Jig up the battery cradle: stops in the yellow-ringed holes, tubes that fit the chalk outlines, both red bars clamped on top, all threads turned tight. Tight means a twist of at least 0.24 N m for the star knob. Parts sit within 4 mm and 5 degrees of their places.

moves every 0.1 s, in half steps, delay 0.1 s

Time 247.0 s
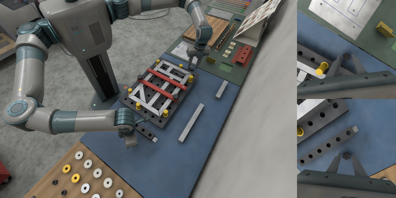C558 R475684301500600501527500404044e390609304 L570684428500600501600500508044e553605511

hold
hold
hold
R496498502500500500474 L496498502500500500474
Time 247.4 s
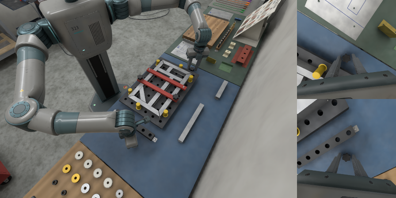C558 R475686301500600500527500404044e390611304 L570686428500600501600500508044e553606511

hold
hold
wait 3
R498474501 L497476499e501508497
R499448503 L497452499e502498499
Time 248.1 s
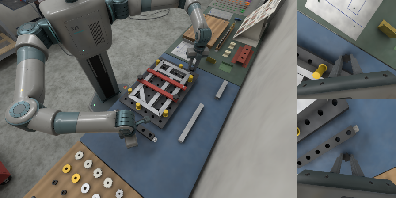C558 R475686301500600500527500404030e390611304 L570686428500600501600500508030e552606511

R499414513500494500500 L493420490500496500500
R502392532500488500500 L489398479500494500500
R508388560500478500500 L477394456500488500500
R512400586500468500500 L466402434500482500500
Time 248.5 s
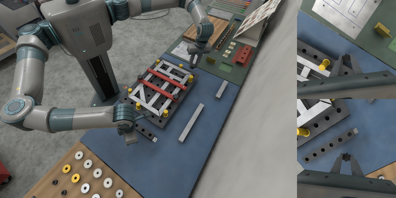C558 R476675303500600500530500405030e390606304 L570676427500600500600500509030e553605511

R515422607500460500500 L455422410500476500500
R518440619501454502500 L449442396500472500500
R519458627501452502500 L445460386500470500500e518480384
R520472629501452502500 L444474383500468500500e513480377
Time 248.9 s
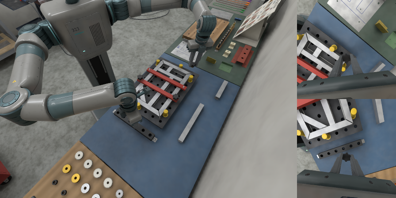C558 R478660319501600500549500413030e394598306 L564662414500600500598500522030e556601498

R519482631500452500500 L443484381500468500500
R519488631502452499500 L443492381499468498500
R520492630502450499500 L445498384499468498500
R520496630502450499500 L448506394497470499500
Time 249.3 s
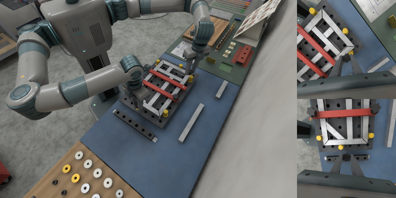C558 R482657341500600499572500430030e403595310 L555659394500600501592500539030e557598478

R520498630500450500500 L459518419498478501500
R519498633500452500500 L471526447498486501500
R519498633500452500500 L485522474
R519498633502452499500 L492512491
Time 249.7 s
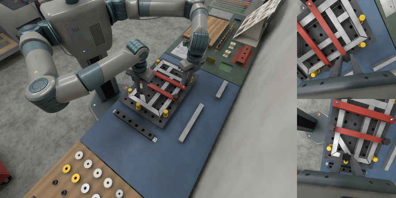C558 R486656362500600499589500454030e415595317 L548661379500600501585500552030e556599463

R519498631502452499500
R520498629502450499500
R520498629502450499500
R520498629500452500500
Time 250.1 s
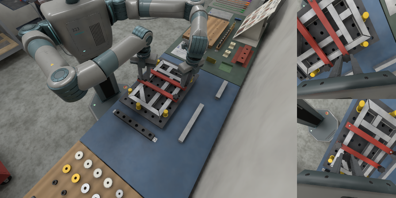C558 R490656385500600500598500481030e428595327 L547663377500600500585500553030e556600462

R519506627500452500500
R518514620500456500500
R513530592502466499500
R506538560502478499500
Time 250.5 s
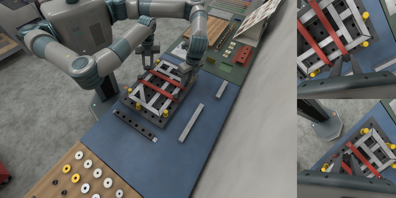C558 R494657406500600500600501509030e440595341 L547663377500600500585500553030e556600462

R501530528
R498516512
hold
hold
